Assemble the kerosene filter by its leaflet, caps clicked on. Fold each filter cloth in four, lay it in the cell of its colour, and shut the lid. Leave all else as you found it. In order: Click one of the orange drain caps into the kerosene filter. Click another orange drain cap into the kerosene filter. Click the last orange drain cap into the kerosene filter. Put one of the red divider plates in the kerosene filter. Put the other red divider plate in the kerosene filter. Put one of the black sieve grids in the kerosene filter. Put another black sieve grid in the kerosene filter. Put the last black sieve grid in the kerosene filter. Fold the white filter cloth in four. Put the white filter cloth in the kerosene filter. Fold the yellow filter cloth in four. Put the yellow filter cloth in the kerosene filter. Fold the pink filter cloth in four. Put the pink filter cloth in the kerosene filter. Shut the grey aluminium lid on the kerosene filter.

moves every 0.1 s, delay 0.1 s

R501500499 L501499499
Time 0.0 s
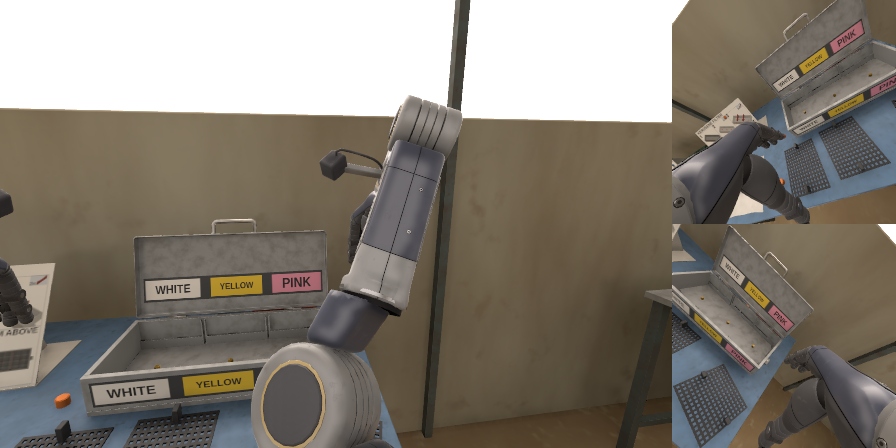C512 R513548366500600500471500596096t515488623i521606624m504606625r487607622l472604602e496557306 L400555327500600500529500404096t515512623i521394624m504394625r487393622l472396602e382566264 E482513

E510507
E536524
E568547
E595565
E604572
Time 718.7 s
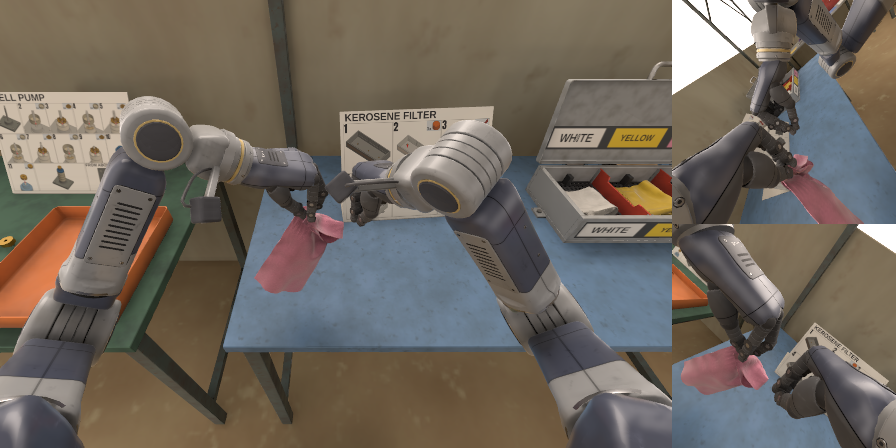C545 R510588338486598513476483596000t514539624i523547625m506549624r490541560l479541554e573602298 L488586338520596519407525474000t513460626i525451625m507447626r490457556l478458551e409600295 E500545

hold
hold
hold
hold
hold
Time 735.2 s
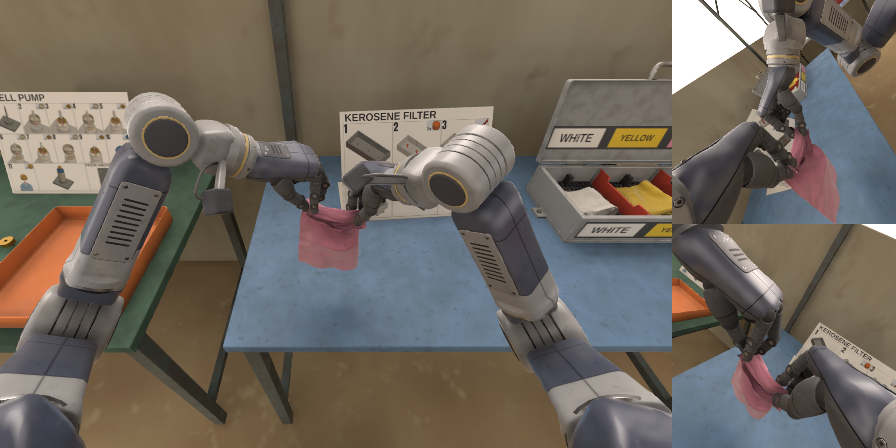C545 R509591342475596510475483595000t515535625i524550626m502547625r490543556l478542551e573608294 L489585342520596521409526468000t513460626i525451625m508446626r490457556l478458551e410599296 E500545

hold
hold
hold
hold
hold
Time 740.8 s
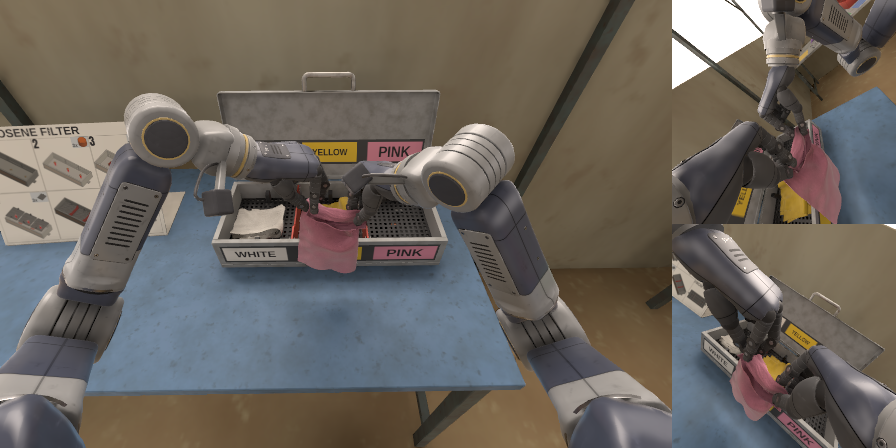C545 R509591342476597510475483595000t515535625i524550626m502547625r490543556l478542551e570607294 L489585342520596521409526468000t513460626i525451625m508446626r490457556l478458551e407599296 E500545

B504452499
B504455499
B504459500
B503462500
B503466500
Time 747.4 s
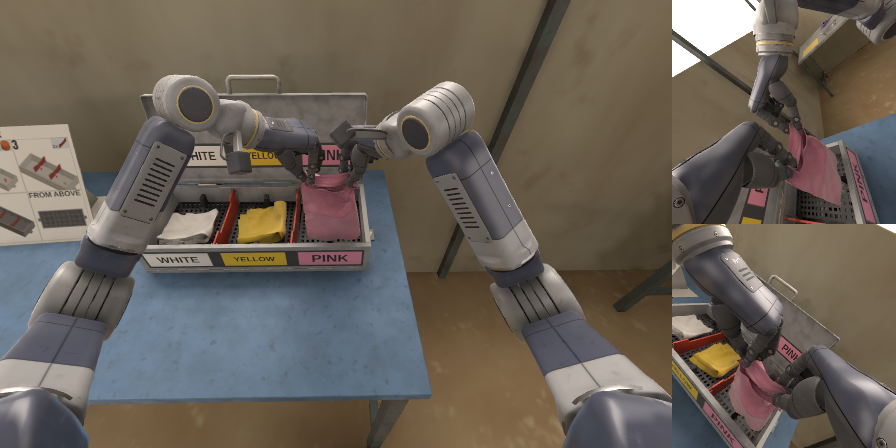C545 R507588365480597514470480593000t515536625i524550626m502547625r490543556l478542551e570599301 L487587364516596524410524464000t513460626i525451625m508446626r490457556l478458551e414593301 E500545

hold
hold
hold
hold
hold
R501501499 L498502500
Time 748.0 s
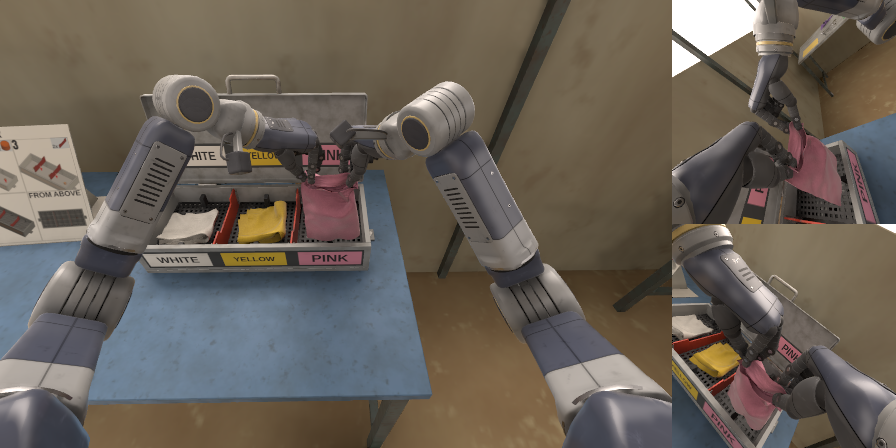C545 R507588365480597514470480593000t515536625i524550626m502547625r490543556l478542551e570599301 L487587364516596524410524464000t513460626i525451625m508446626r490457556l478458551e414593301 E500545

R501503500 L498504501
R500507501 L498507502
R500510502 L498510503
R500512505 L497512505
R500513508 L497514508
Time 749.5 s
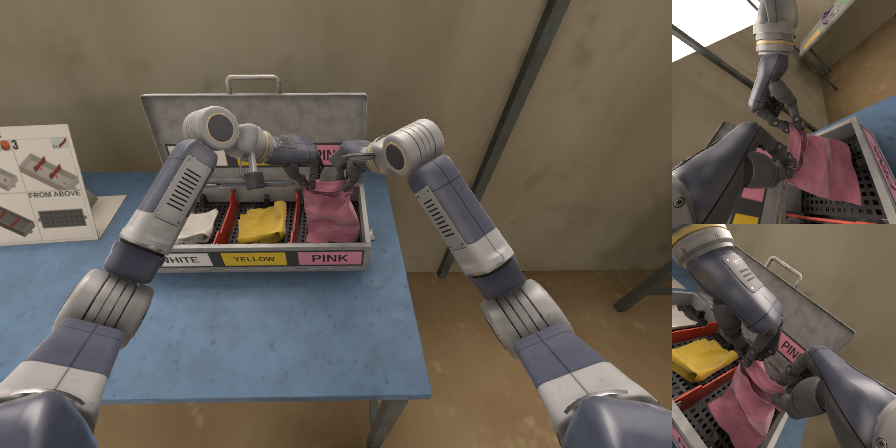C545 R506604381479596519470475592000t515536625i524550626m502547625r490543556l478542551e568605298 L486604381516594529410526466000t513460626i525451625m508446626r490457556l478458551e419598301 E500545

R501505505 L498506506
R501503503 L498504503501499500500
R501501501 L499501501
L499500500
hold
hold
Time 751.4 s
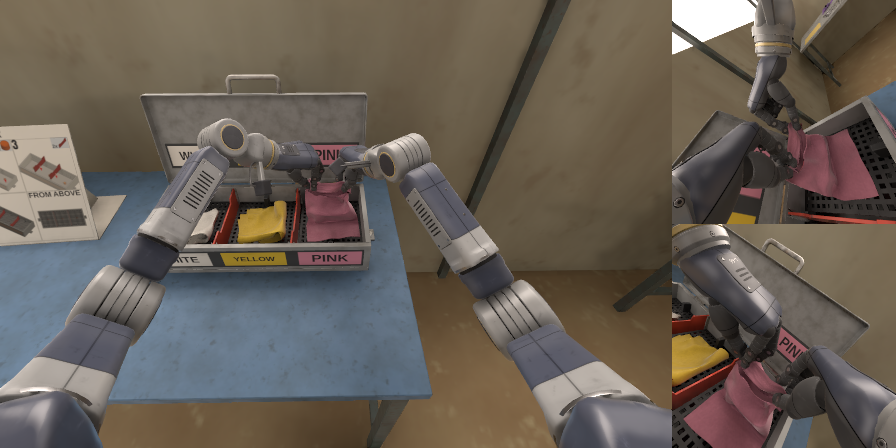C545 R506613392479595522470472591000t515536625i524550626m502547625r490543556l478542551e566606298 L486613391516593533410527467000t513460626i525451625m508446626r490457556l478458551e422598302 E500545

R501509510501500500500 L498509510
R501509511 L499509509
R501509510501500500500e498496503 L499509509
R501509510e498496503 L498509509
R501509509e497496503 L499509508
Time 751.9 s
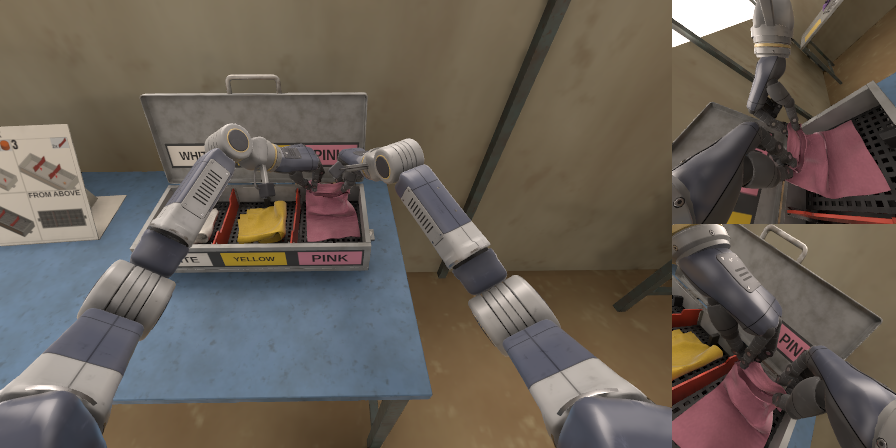C545 R506619398480595524470471591000t515536625i524550626m502547625r490543556l478542551e564604299 L486618396516593533410527467000t513460626i525451625m508446626r490457556l478458551e426597304 E500545

R501508505 L499508505500499500500
R501506500499500500500 L499506500499499501500
R501505494497500500500 L500505494497498502500
R502503490497500501500 L501504490496497502500
R502503488497500501500 L500504488496497502500
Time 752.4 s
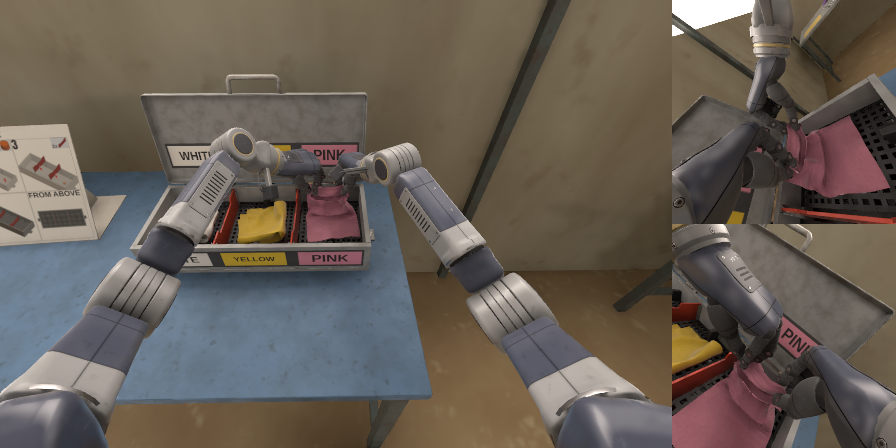C545 R506622399480596521470473592000t515536625i524550626m502547625r490543556l478542551e563604300 L486622397514594530410525464000t513460626i525451625m508446626r490457556l478458551e428597305 E500545

R502503488497500500500 L500505487496498502500
R502504488497500499500 L500506488496498502500
R502506488497501499500 L500507488496497501500
R502507488497501499500 L500508488496497501500
R502508488497500498500 L500509488496497502500
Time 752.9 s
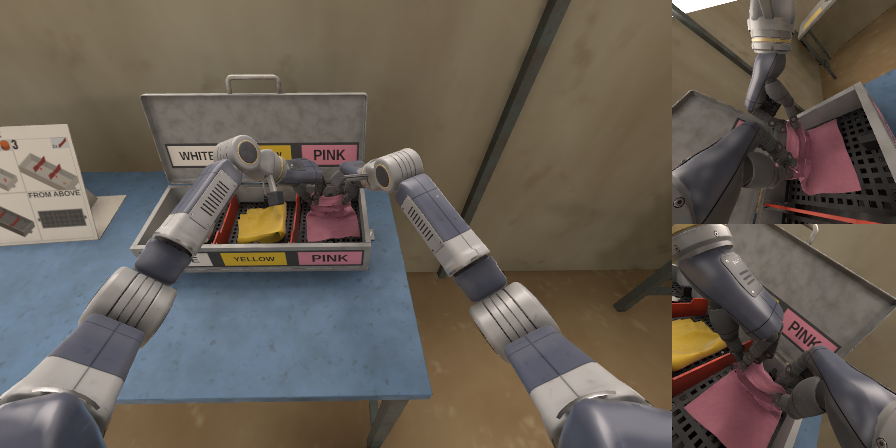C545 R506625393480597516470478593000t515536625i524550626m502547625r490543556l478542551e564607298 L487625391510597524411520458000t513460626i525451625m508446626r490457556l478458551e426600303 E500545

R502509487497500498500 L500509488495497502500
R502508488497500498500 L499510488495497502500
R501508488497500498500 L499510488496497502500
R501509489498500498500 L500510489496497502500
R502510491498500498500 L500510491496497502500
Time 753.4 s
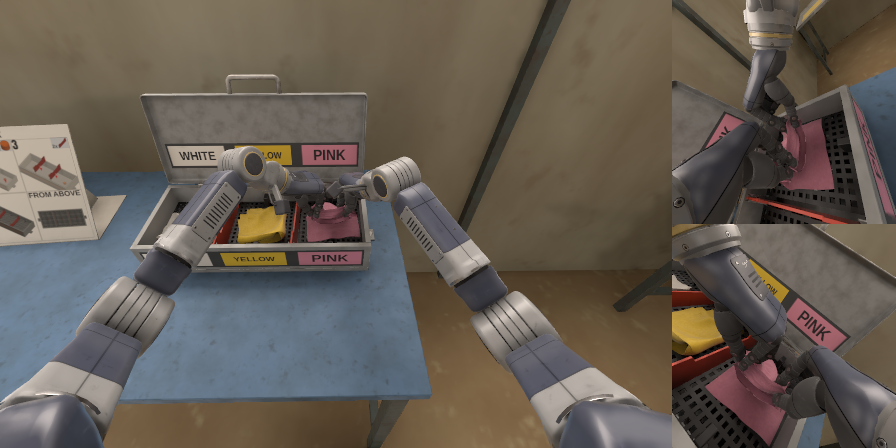C545 R506630387484598511470484594000t515536625i524550626m502547625r490543556l478542551e565610295 L487630385506598517413514453000t513460626i525451625m508446626r490457556l478458551e425603300 E500545

R502510492497501498500 L500511493495498502500
R502510493497501498500 L499511494495498502500
R501509494498500498500 L499511494496498502500e500499501
R501508494498500498500 L499509494496499502500e499498501
R501506495 L499507496497499502500
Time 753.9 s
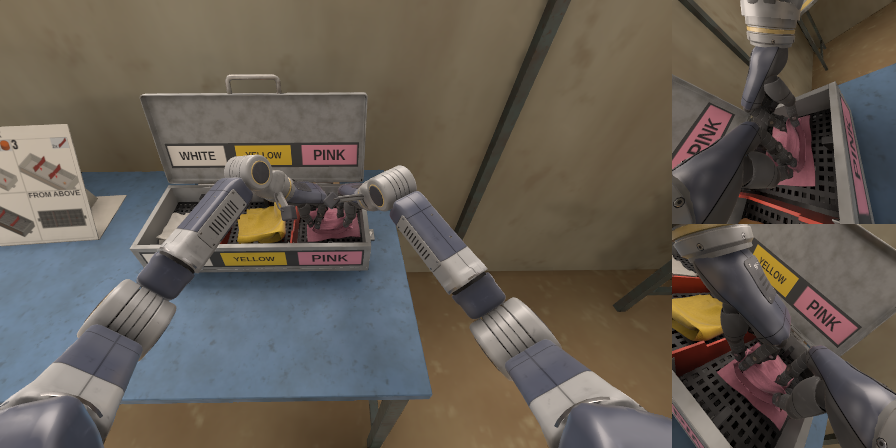C545 R507635383488599507470490595000t515536625i524550626m502547625r490543556l478542551e565611294 L487636381503600509414507449000t513460626i525451625m508446626r490457556l478458551e425604300 E500545

R502504497499500499500 L499505497498499501500
R502502498 L499503498499499501500
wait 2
L498500499
hold
R501500499
R501500498 L499501498
R502501498 L499502497
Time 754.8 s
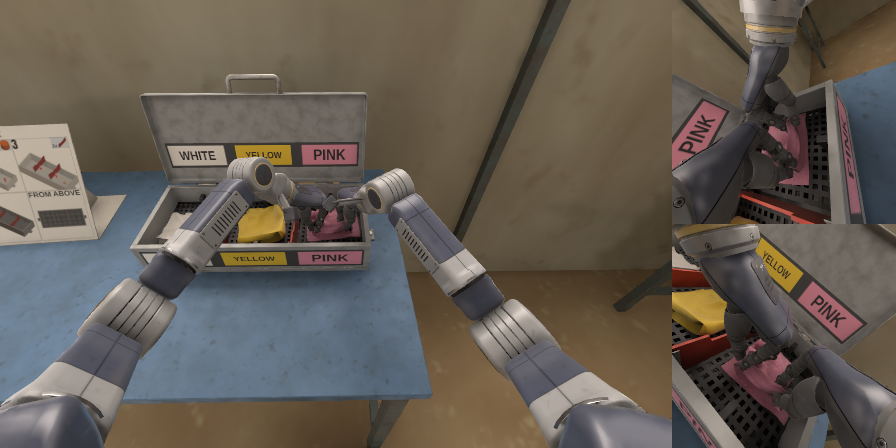C545 R507637382489599505470492595000t516536625i524550626m502547625r490543556l478542551e565612293 L487638380502600506415505448000t513460626i525451625m508446626r490457556l478458551e425604300 E500545

R502502497500500501500 L498503495500501500500
R502502496 L498504494
R502502496 L499503495
R502501497500500501500 L499502496500500501500
hold
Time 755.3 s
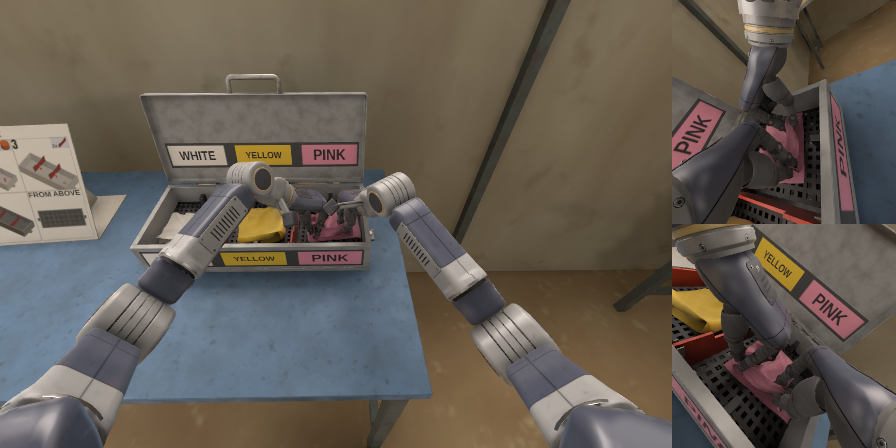C545 R507638381488599505470491595000t516536625i524550626m502547625r490543556l478542551e565613292 L487639378502600506414505449000t513460626i525451625m508446626r490457556l478458551e424605299 E500545

R501500499
L498501499
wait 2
Rt502523491
Rt501517494i498493497m503497497r500499502l500499501 Lt504485494i497504498m498507496r500501502l500501501
Rt500504497i499504499m503507499r500499504l501498505 Lt503498498i499495500m499499498r500501503l501501503
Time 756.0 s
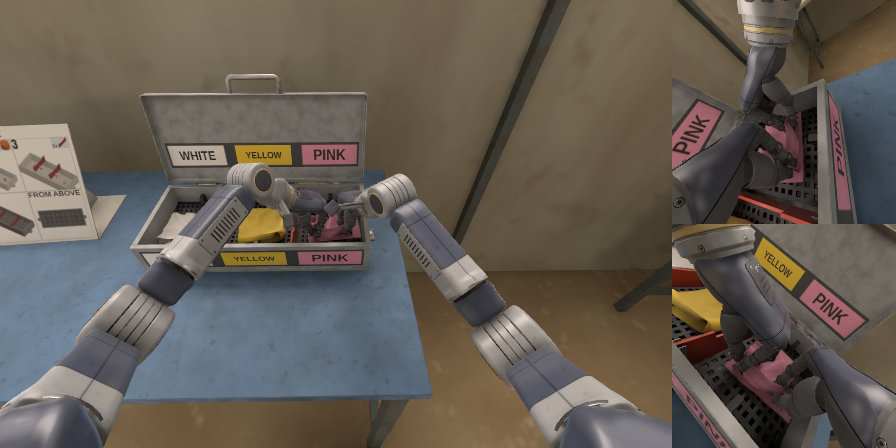C545 R507639380487599505470491595000t516536625i524550626m502547625r490543556l478542551e565614292 L487640378502600506414505449000t513460626i525451625m508446626r490457556l478458551e424605298 E500545

Rt499496499i500512500m503515500r500499506l501497506 Lt503508499i499491500m499493499r500502508l501502507
Rt498493500i499512500m502515501r500499504l500499506 Lt503509500i500486501m500493500r500501505l500501505
Rt498492501i499510500m501512501l500500504 L500499499t501509500i499489500m500494500l500501503
Rt499496501i499503500m500504501r500500502 Lt500504500i499495500m500498500r500500502l500500502
Rt500499500r500500502l500500502 Lt500501500i499500500
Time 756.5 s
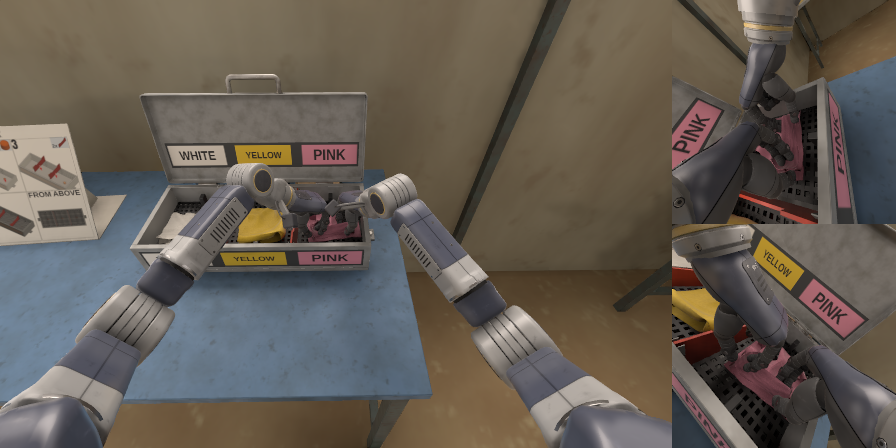C545 R507639380487599505470491595018t515531624i524563626m507564625r490541562l478539558e565614292 L487640378501600506414504449014t515468625i524438626m506438626r490459563l478460557e424605298 E500545

Rm500499500r500500502 Lt500499500i500502500r500500502l500500502
R500499498r500500502 L501498499r500500502
hold
R501499498r500499501 L502498499
Rr500499501
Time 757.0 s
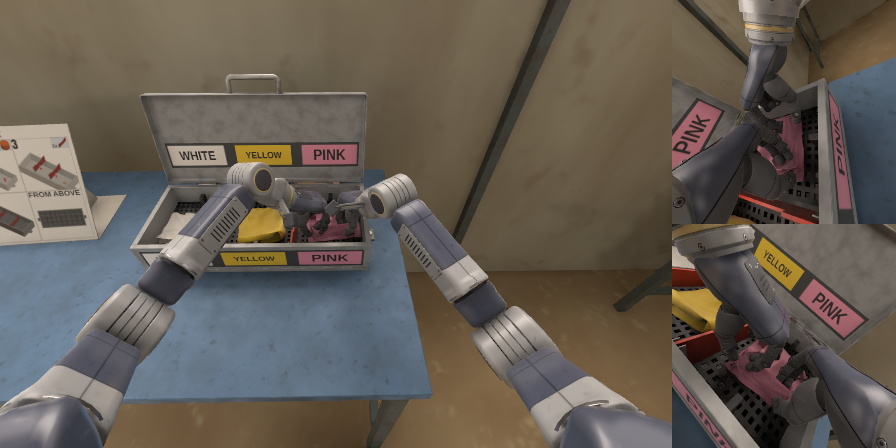C545 R507639380487599505470491595019t515530624i523563626m506564625r490541565l478539560e565614291 L487639378501600506414504449015t515468625i524438626m506438625r490459566l478461559e424605299 E500545

L501499500
hold
R500497498 L501497499
R501496498 L500496498
R501493499 L499493498501501499500
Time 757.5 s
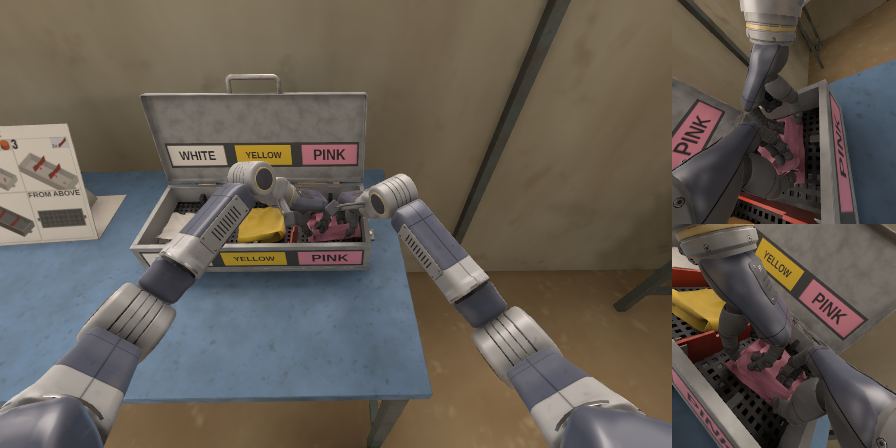C545 R507638380487599505470491595019t515530624i523563626m506564625r490540566l478539560e566614291 L487639378501600506414504449015t515468625i524438626m506438625r490459566l478461559e425605299 E500545

R501491499 L499491498
R502488498500500501500 L499488498501500499500
R503486498e504494503 L498485498501500498500
R502485498500500501500e504494504 L498484498502500498500
R502486498500500501500e503495503 L498485498
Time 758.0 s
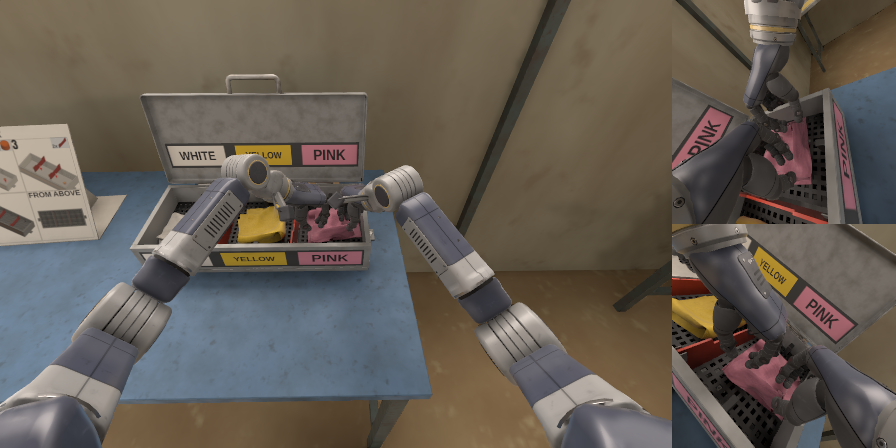C545 R508633380486599505470491595019t515530624i523563626m506564625r490540566l478539560e567613292 L487633378504600508414508449015t515468625i524438626m506438625r490459566l478461559e423604299 E500545

R502489498500500501500 L499488498501500499500
R502490499500500501500 L499490498501500499500
R501493499 L499493498501500499500
R501495499 L500494499
hold
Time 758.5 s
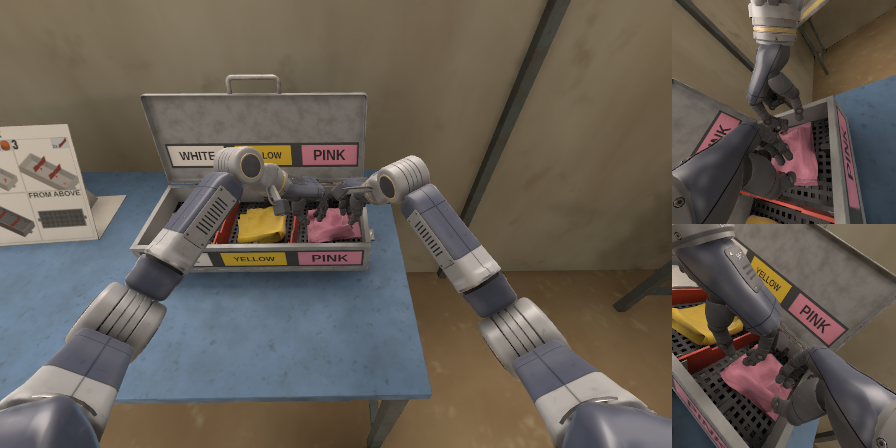C545 R509628379485599505470490595019t515530624i523563626m506564625r490540566l478539560e568611293 L486628377506599510414510450015t515468625i524438626m506438625r490459566l478461559e422604299 E500545

hold
hold
L498498500501499499500t500508500i500492500m500492500
L496495500501498498500t500510500i500490500m500491500
L492491500501497497500t500508500i500492500
L490488500501496496500
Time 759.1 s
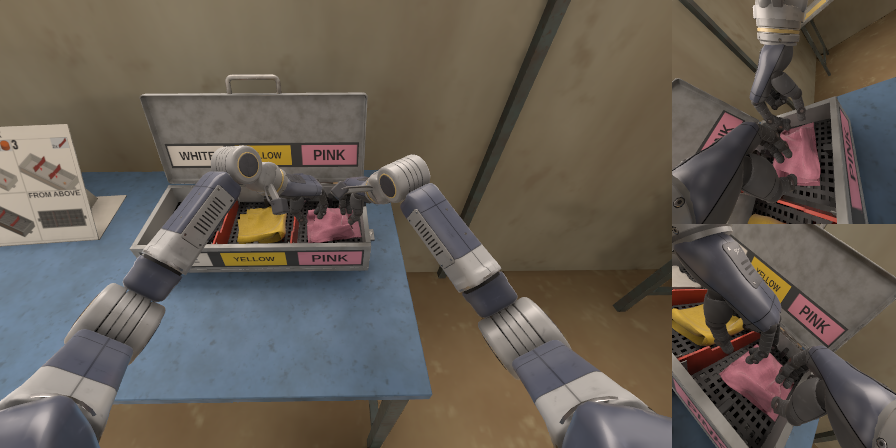C545 R509628379485599505470490595019t515530624i523563626m506564625r490540566l478539560e568611294 L485626378507599511415512448027t515474625i524432626m506432625r490459566l478461559e421604298 E500545

L486484501502494495500
R500499498 L483481502502492494500
L482479503502492494500
R500499499 L482479503503492494500e489500494
L482480503504492494500
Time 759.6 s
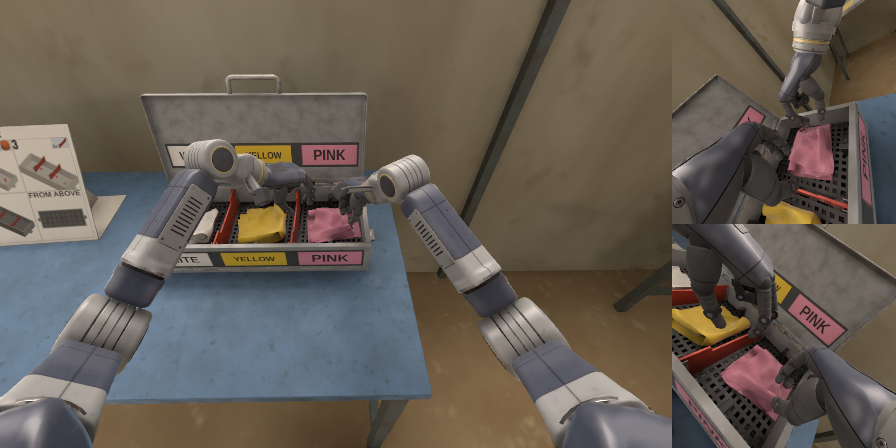C545 R509627379485599505470490595019t515530624i523563626m506564625r490540566l478539560e568611293 L478618380515598515423521439033t515477625i524429626m506429625r490459566l478461559e417605295 E500545

R500500499 L483482503504492494500
R500502500500501500500 L485484504505492495500
R500503500500503499500 L485485504506491496500
R499504500500503498500 L486486504506491496500
R499505500500503498500 L486486504506491496500
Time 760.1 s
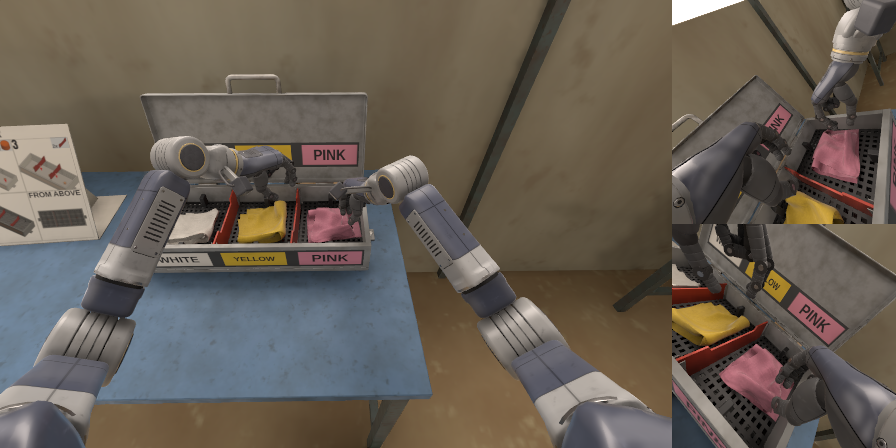C545 R509628380485599505472491596019t515530624i523563626m506564625r490540566l478539560e567611294 L469608383522594527437535431033t515477625i524429626m506429625r490459566l478461559e412607291 E500545

R499506500500504498500 L486486504507492497500
R499506500499504498500 L486487504507492497500
R499506501499504498500 L486486505506491497500
R500505501500504497500 L487486505506491496500
R500505500500503497500 L487486504507491496500
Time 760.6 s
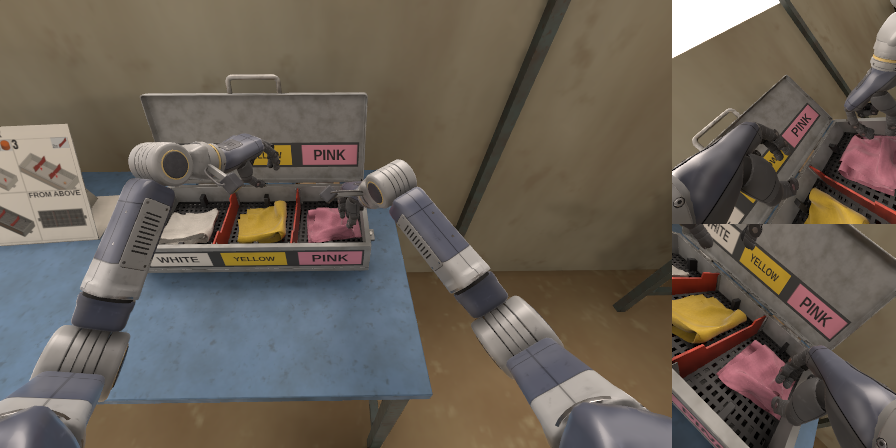C545 R508632380489599505478493597019t515530624i523563626m506564625r490540566l478539560e565611294 L461601387523588541452547426033t515477625i524429626m506429625r490459566l478461559e411611287 E500545

R499505500499503498500 L486487504507491497500
R499506500499504498500 L486486504506492497500
R499506501500504498500 L487487504506492496500
R499506501500504498500 L487487504506492496500
R500505500499504498500 L488487504506492497500
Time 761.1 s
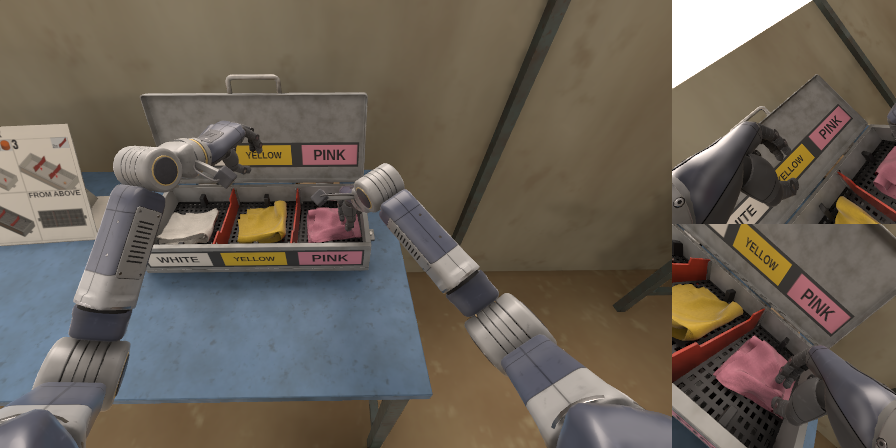C545 R508635381494600504485495599019t515530624i523563626m506564625r490540566l478539560e563611295 L453593390521581555468559426033t515477625i524429626m506429625r490459566l478461559e412614285 E500545

R500504500499503498500 L490488503505493498500
R500503500500502498500 L492491502504494498500
R500502500 L495494502503496498500
R500501499500501500500 L498496501502498499500e498499500
hold
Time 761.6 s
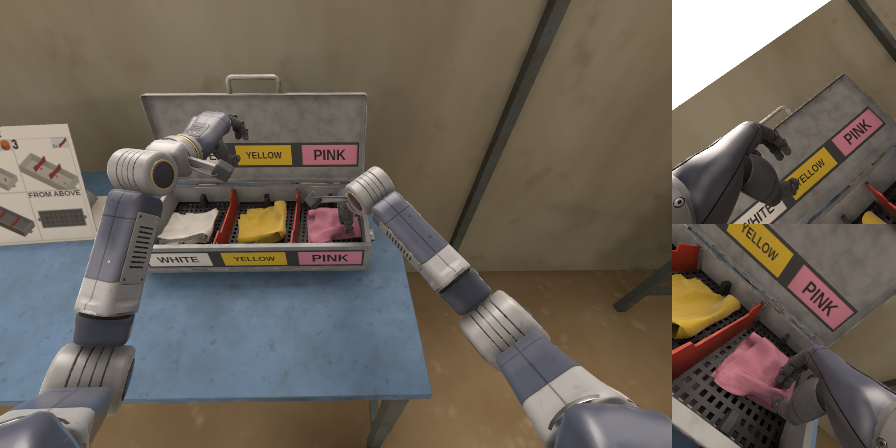C545 R508638382498600503489496599019t515530624i523563626m506564625r490540566l478539560e561610296 L448588393518575564480566428033t515477625i524429626m506429625r490459566l478461559e413615284 E500545

R500499499
hold
hold
R499502500500500497500t500496500i500504500m500504500 L500499499
R498506502501500494500t500487500i500513500m500512500
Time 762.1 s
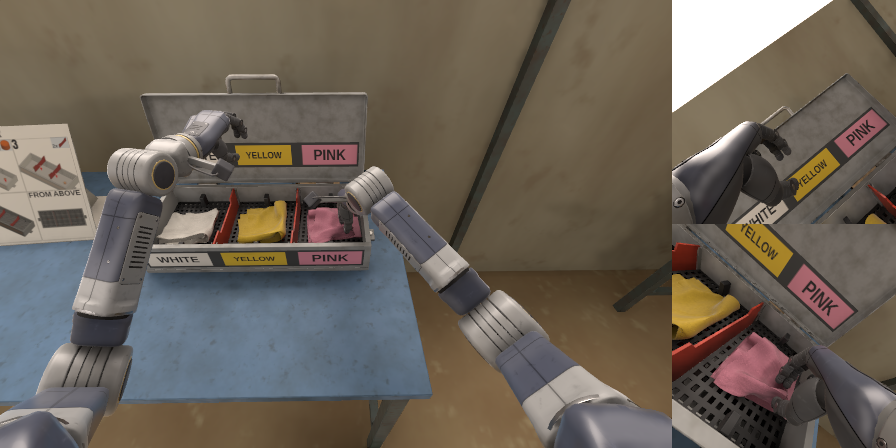C545 R508638382498600503490497599019t515530624i523564626m506564625r490540566l478539560e561610296 L447588393518575564480567428033t515477625i524429626m506429625r490459566l478461559e412615284 E500545

R497507502t500487500i500513500m500513500 L500499499
R498506502
R499505502
R500504501
R500502501
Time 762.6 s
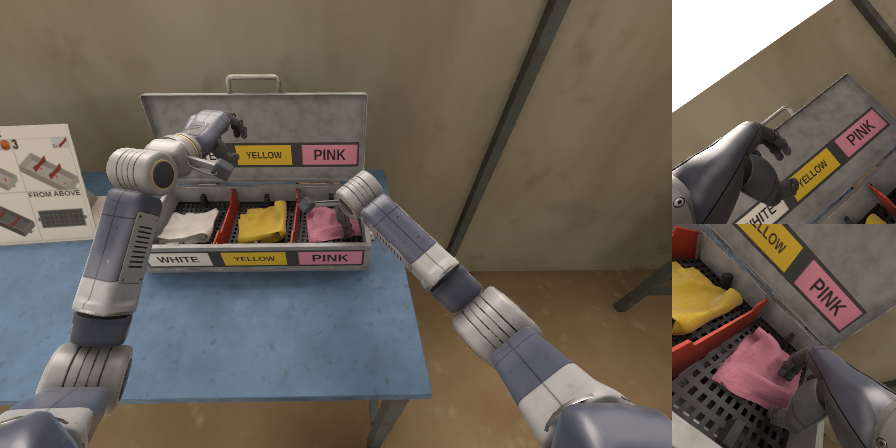C545 R506641384503600504490496599046t515517624i523577626m506578625r490540566l478539560e559609297 L447587393518575564480567428033t515477625i524429626m506429625r490459566l478461559e412615284 E500545

R500501502i501501500
R500500503
R500500503
hold
hold
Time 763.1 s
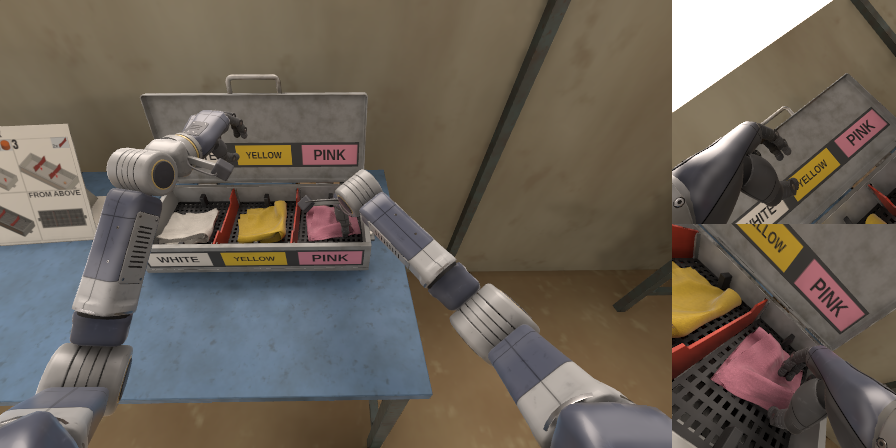C545 R506642385503600504490496599046t515516624i524576625m506578625r490540566l478539560e558608298 L447587393518575564480567428033t515477625i524429626m506429625r490459566l478461559e412615284 E500545

Ri500502500
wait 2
R500498499
R500494499
R500487499
R500481498
R501475496i500499500e504490506
R502471494501500501500
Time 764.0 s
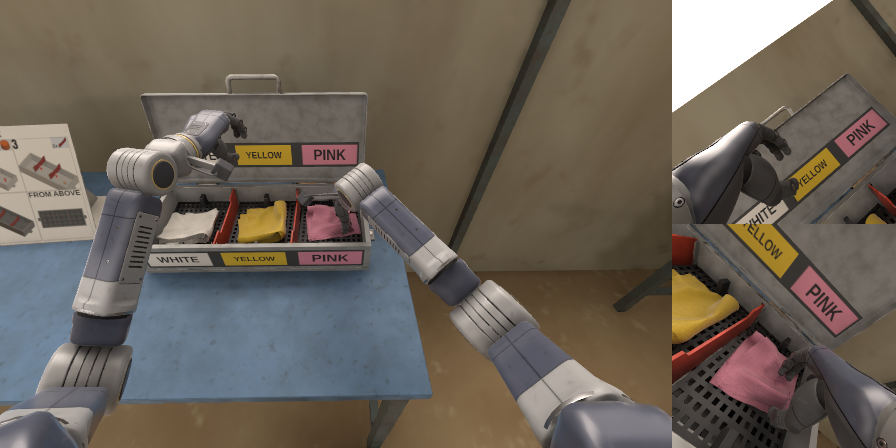C545 R506637385503600504490496599047t515516624i524578625m506578625r490540566l478539560e557607299 L447587393518575564480567428033t515477625i524429626m506429625r490459566l478461559e412615284 E500545

R503468492501500502500
R503468491501500502500
R505471490501500502500 L501498500501499500500
R507475488502500502500 L501496501
R512482484 L502493503501499500500
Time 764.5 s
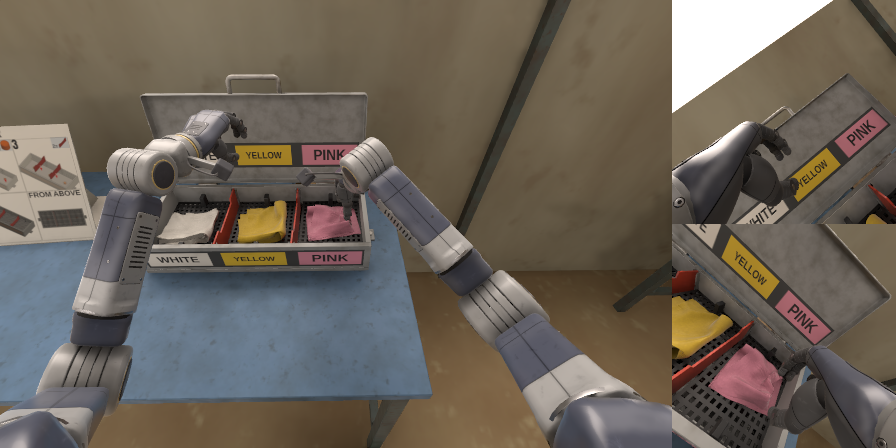C545 R507621381500600506490494599046t515516624i524577625m506578625r490540566l478539560e561603301 L447587393517574565481567428033t515477625i524429626m506429625r490459566l478461559e413615284 E500545

R517489480501499501500 L502490505502498500500
R521494477501499501500 L503487507503497500500
R522496475502499501500 L503484509503497500500
R522497475502499501500e519513483 L503483511504497499500
R522498475501499501500e519512483 L502483511504496499500
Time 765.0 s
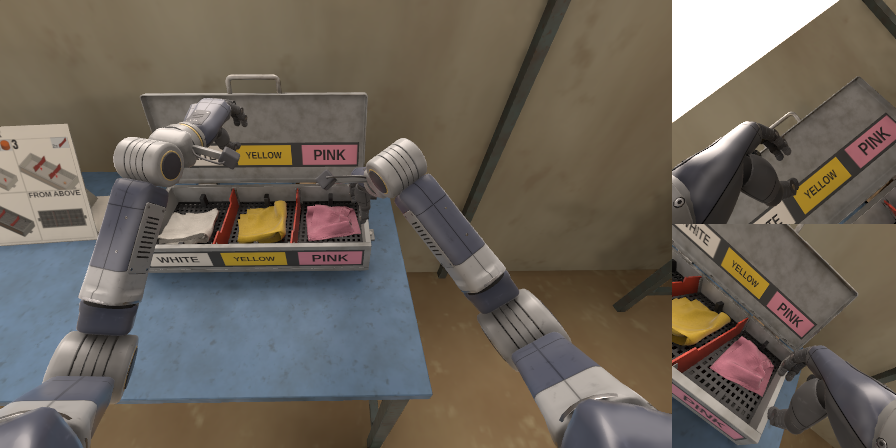C545 R515615371498599510489490599046t515516624i524577625m506578625r490540566l478539560e568609295 L448582397515572568484570430033t515477625i524429626m506429625r490459566l478461559e414612288 E500545

R522498475501499501500 L503483510504496500500
R522497475501499501500 L503483510504496500500
R522497475501499501500 L503482511504496499500
R522497475501499501500 L503483511504497499500
R522497475501499501500 L503484511504497500500
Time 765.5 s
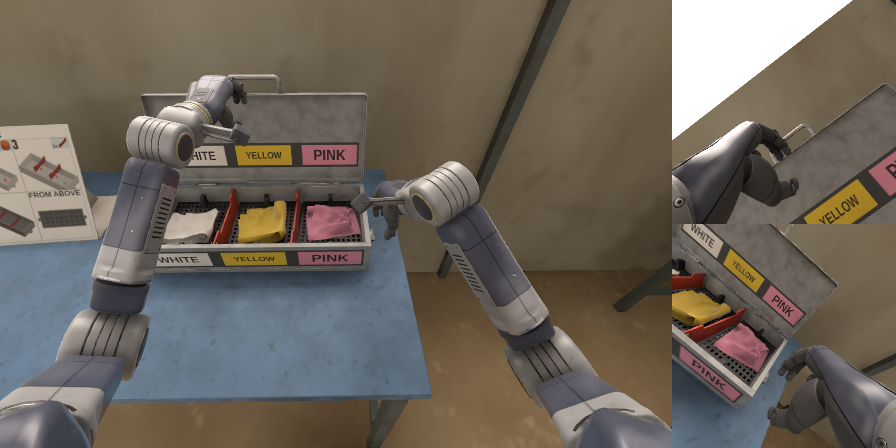C545 R526614359496599513488487598046t515516624i524577625m506578625r490540566l478539560e577617284 L449573404511567573489574434033t515477625i524429626m506429625r490459566l478461559e418608294 E500545

R522497475501499501500 L502485511503496500500
R522498475501499501500 L503486513503496500500
R521497475502499502500 L503487514503496500500
R522497475 L503489515503496500500
R522497475501499501500 L503491515503496499500
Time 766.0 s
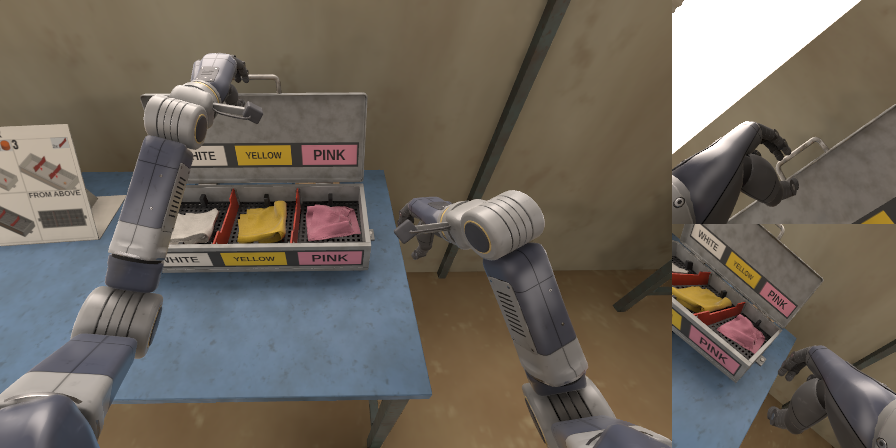C545 R538613344492598516486483598046t515516624i524577625m506578625r490540566l478539560e580625270 L451565412506562578494578438033t515477625i524429626m506429625r490459566l478461559e422603300 E500545

R521498476501499501500e503509476 L503492516503497499500
R520498476501499501500e502508477 L502493516503497500500
R517498479501499501500 L502494514503497501500
R514498484 L502496511502497500500
R509498489501500500500 L501496507
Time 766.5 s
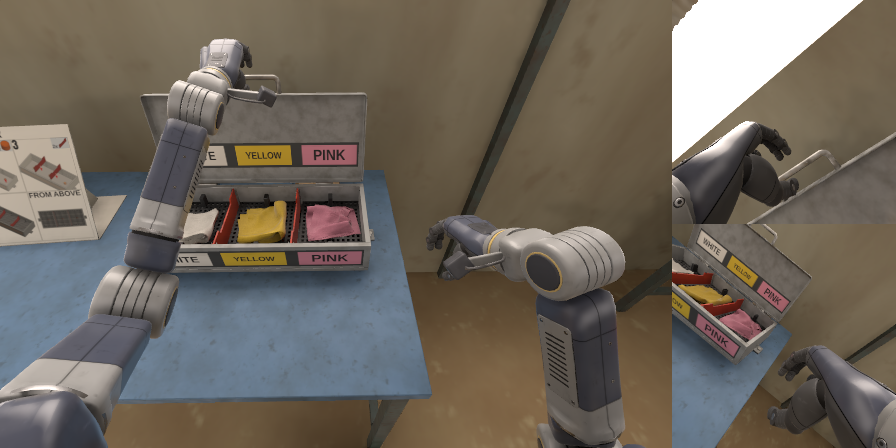C545 R549611331490598519485480597046t515516624i524577625m506578625r490540566l478539560e580630257 L452561421502558581498581442033t515477625i524429626m506429625r490459566l478461559e428598305 E500545

R505499493 L501498504501499500500
hold
hold
R500499499
hold
hold
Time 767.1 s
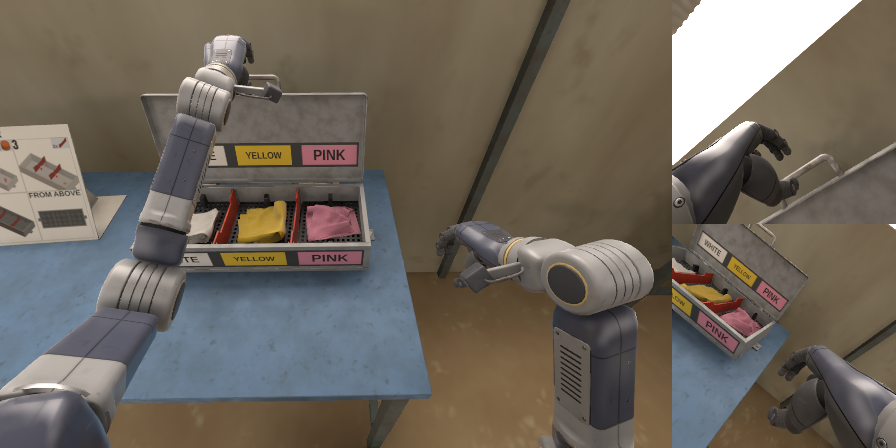C545 R552611328490598520485479597046t515516624i524577625m506578625r490540566l478539560e579631254 L453560424500557582499582443033t515477625i524429626m506429625r490459566l478461559e431597306 E500545

L500500500
L499501503499500500500
L499503506
R500500499 L500506509499500500500
L500508512498500500500
L500508514498500500500
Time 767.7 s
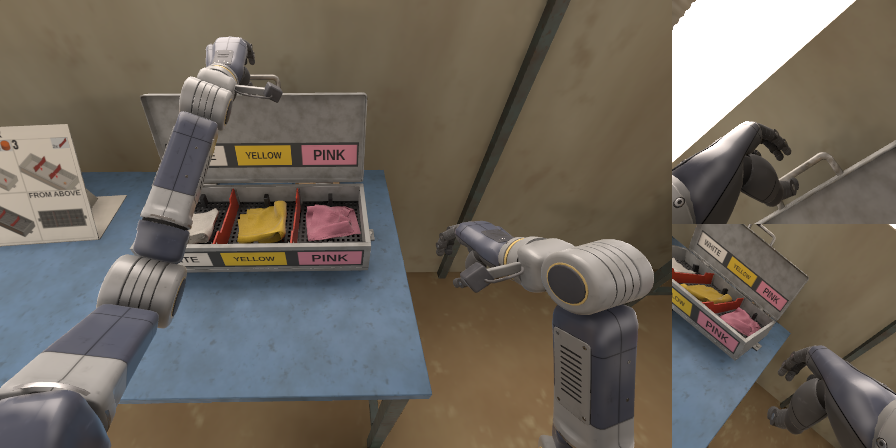C545 R552611328490598519485479597046t515516624i524577625m506578625r490540566l478539560e579631254 L452562427500558581499581442033t515477625i524429626m506429625r490459566l478461559e431595307 E500545

L499508513498500500500
L499507510498500500500
L500504506
L500502503
L499500501
